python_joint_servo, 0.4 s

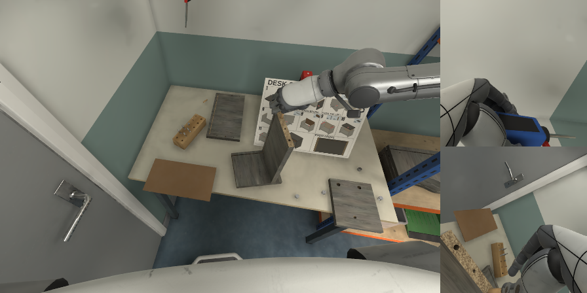R joints 75 84 -94 131 86 -18 -44, 553 -233 1122, 45 8 -89, -9 100 5, 4, tips 16 36 134, 17 65 135, 7 47 80, -11 44 71. L joints 117 22 -96 52 -115 76 -145, 810 12 1397, 27 60 -75, -96 21 -18, 35, tips 14 -24 133, 24 -75 136, 6 -75 136, -12 -71 131. Torso joints 899. Base. Head -5 56. Camera 128 -9 1586, 55 -5 -83, -9 -100 0
right.servo_j([1.304, 1.475, -1.636, 2.292, 1.497, -0.319, -0.770])
right.gripper.move(0.004)
right.move_thumb(0.016, 0.036, 0.134)
right.move_index(0.017, 0.065, 0.135)
right.move_middle(0.007, 0.047, 0.080)
right.move_ring(-0.011, 0.044, 0.071)
left.servo_j([2.035, 0.392, -1.677, 0.910, -2.009, 1.321, -2.535])
left.gripper.move(0.035)
left.move_thumb(0.014, -0.024, 0.133)
left.move_index(0.024, -0.075, 0.136)
left.move_middle(0.006, -0.075, 0.136)
left.move_ring(-0.012, -0.071, 0.131)
torso.move(0.899)
base.move(0.000, 0.000, 0.000)
head.move(-0.089, 0.976)

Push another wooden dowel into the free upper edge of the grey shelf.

right.servo_j([1.259, 1.446, -1.647, 2.265, 1.443, -0.290, -0.757])
right.gripper.move(0.003)
right.move_thumb(0.016, 0.037, 0.134)
right.move_ring(-0.011, 0.044, 0.070)
left.servo_j([2.031, 0.385, -1.675, 0.894, -2.008, 1.318, -2.545])
left.gripper.move(0.020)
left.move_thumb(0.029, -0.084, 0.098)
left.move_index(0.021, -0.038, 0.120)
left.move_middle(0.006, -0.055, 0.128)
left.move_ring(-0.012, -0.063, 0.129)
